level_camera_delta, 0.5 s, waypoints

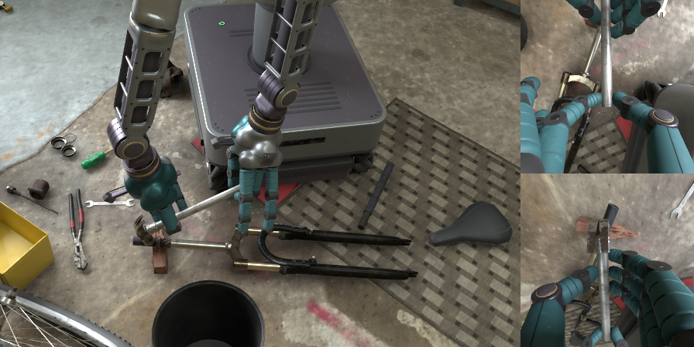R -154 1251 897, 21 97 11, -37 -2 93, 16, tips 0 -31 232, 37 12 235, 0 13 234, -37 13 234. L 20 1200 962, -24 97 -9, -37 0 93, 16, tips 0 23 231, 37 -138 225, 0 -21 234, -37 -138 225. Camera 1402, 5 76 65, 100 -7 0

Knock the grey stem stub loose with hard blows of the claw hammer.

R496464500492500518485t500519493i500488495m500491496r500491496 L500499503499501500485t500482493i500513506m500528488r500514507
